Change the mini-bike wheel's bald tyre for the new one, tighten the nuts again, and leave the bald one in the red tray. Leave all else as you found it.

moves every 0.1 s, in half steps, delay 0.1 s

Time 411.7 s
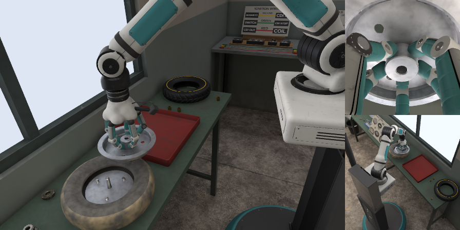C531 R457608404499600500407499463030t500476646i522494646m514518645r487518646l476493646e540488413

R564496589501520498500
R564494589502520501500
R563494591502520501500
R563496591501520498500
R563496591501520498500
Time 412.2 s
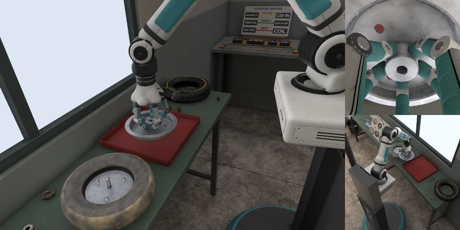C531 R473608428499600500402499481030t500476646i522494646m514518645r487518646l476493646e550479422

R564496589500520500500
R564496589500520500500
R564496589501520498500
R563496591501520498500m473471471r525468469l539514469
R563496591502520501500
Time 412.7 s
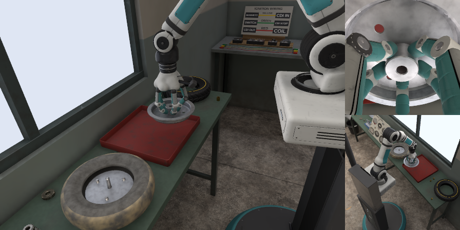C531 R490608451500600500400500499030t500476646i522494646m514518645r487518646l476493646e559474431

R563496591502520501500
R564496589501520498500
R562496588501520498500
R564496589500520500500
R563496591502520501500
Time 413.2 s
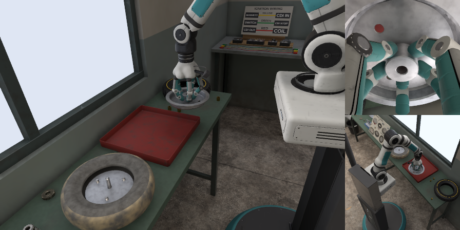C531 R507608475500600500402500518030t500476646i522494646m514518645r487518646l476493646e567472440

R563498591503520499500
R562500588501520498500
R560508588501520498500
R559520585502520501500
R554542577502520501500
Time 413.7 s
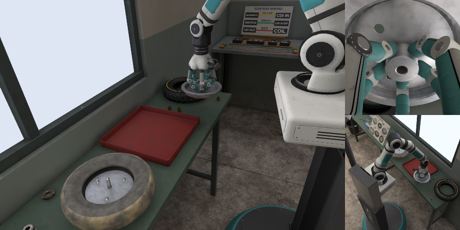C531 R523610499500600500407500536030t500476646i522494646m514518645r487518646l476493646e572472449

R548562566501520498500
R534580550501520498500
R523590530503520499500
R511588515502516501500i463508473m472471471r526468469l539514468
R505578504502510501500
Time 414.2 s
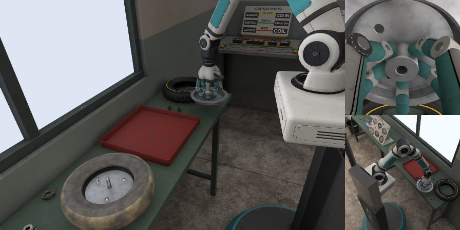C531 R533630513500600500415500553030t500476646i522494646m514518645r487518646l476493646e568482465

R503562499
R501544496500502500500
R501530498
R501520498
R501510498
